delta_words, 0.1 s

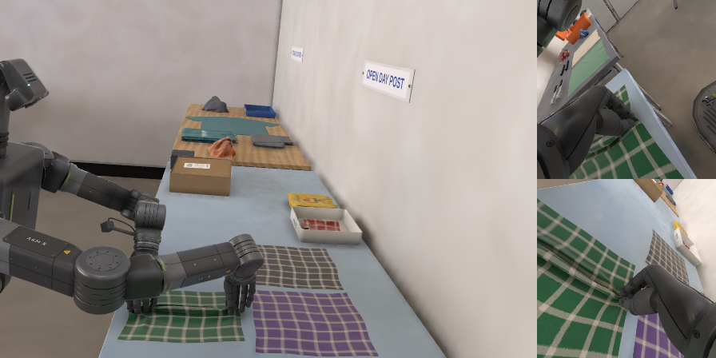R -30 654 1086, 0 100 0, -6 0 100, 0, tips 15 40 125, 21 52 126, 4 52 125, -12 47 122, -27 49 109. L -260 654 1051, 0 100 0, -6 0 100, 0, tips 15 -39 125, 21 -52 126, 4 -52 125, -12 -47 122, -28 -49 109. Base. Camera 674, 3 28 96, 100 -10 0

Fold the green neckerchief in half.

R right 1 up 28 away 3 ccw 1t503524490i498486495m500493497r500501500l500500500 L left 1 up 28 away 6 ccw 1t503475490i499515494m500507496r500499500l500500500 B500500500
